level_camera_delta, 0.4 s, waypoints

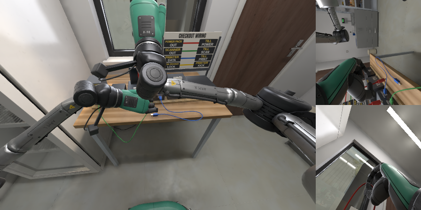R -45 27 386, -7 10 99, -2 -99 10, 0, tips 18 38 107, 20 51 109, 7 45 64, -10 43 56, -22 42 51. L -42 304 320, 24 65 72, -95 1 31, 17, tips 17 -24 106, 17 -70 107, 6 -43 74, -10 -40 66, -22 -39 60. Base. Head -6 34. Camera 1283, 1 68 73, 100 -1 0

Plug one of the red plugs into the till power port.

R500500500t501506497i500495496m500500500r500500500l501500500 L500500500500500500501t500500500i500500500m500499500r500500500l500500500 B500500500 E500500
